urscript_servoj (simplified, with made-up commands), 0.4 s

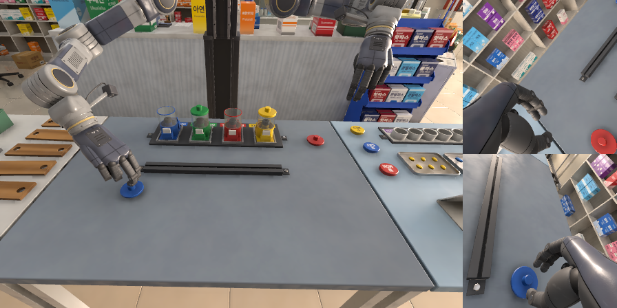R joints 43 69 -81 58 97 -62 -54, 605 -219 57, 0 0 -100, 51 86 0, 34, tips 15 23 124, 23 71 125, 6 72 125, -10 40 66, -22 39 59. L joints 94 83 -80 107 93 -65 -10, 425 373 203, 0 0 -100, -93 36 0, 25, tips 15 -27 124, 23 -67 125, 7 -67 125, -10 -40 66, -21 -39 60. Torso joints 566. Base. Camera 982 36 445, -77 1 -64, 0 100 2
right: servoj([0.7475, 1.2087, -1.4098, 1.0059, 1.6894, -1.0809, -0.9390])
right: rq_move(166)
right: set_thumb([0.015, 0.023, 0.124])
right: set_index([0.023, 0.071, 0.125])
right: set_middle([0.006, 0.072, 0.125])
right: set_ring([-0.010, 0.040, 0.066])
right: set_little([-0.022, 0.039, 0.059])
left: servoj([1.6460, 1.4572, -1.3899, 1.8614, 1.6241, -1.1359, -0.1810])
left: rq_move(188)
left: set_thumb([0.015, -0.027, 0.124])
left: set_index([0.023, -0.067, 0.125])
left: set_middle([0.007, -0.067, 0.125])
left: set_ring([-0.010, -0.040, 0.066])
left: set_little([-0.021, -0.039, 0.060])
set_torso([0.566])
set_base([0.000, 0.000, 0.0000])

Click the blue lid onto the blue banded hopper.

right: servoj([0.7353, 1.1896, -1.4096, 0.9854, 1.6819, -1.0675, -0.9545])
right: rq_move(163)
right: set_thumb([0.015, 0.022, 0.124])
right: set_middle([0.006, 0.072, 0.126])
right: set_little([-0.021, 0.039, 0.059])
left: set_little([-0.021, -0.039, 0.059])
set_base([0.000, 0.000, -0.0003])
